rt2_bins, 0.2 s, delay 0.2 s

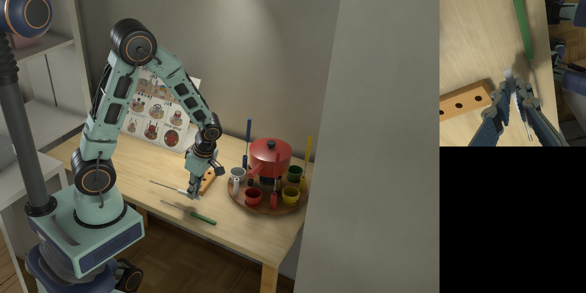R 339 -55 62, -5 22 -97, -98 -21 0, 11. Base. Camera -423 -888 997, 61 57 -56, 69 -72 1

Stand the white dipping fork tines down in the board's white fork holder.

0 141 121 159 99 122 127 255 128 128 128
